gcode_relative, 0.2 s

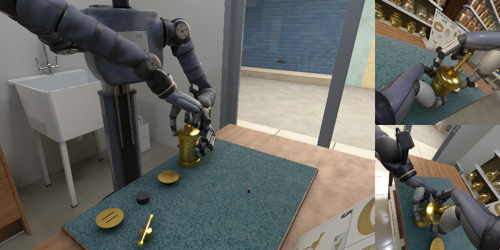R 486 -16 920, 1 1 -100, 51 86 1, 60, tips 16 8 125, 24 83 125, 6 84 125, -10 42 56, -22 42 51. L 486 -13 864, 18 -90 -40, -98 -19 0, 51, tips 16 -14 124, 24 -80 125, 7 -80 125, -11 -43 56, -22 -42 51. Camera 1012 -408 1214, -74 55 -39, 60 80 -1

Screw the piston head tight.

T1 G91 G1 X0.4 Y0.8 Z0.8 A0.2 B-0.1 C-11.7 S45.6
T2 G91 G1 X0.0 Y0.1 Z0.0 A0.0 B0.0 C0.0 S35.9
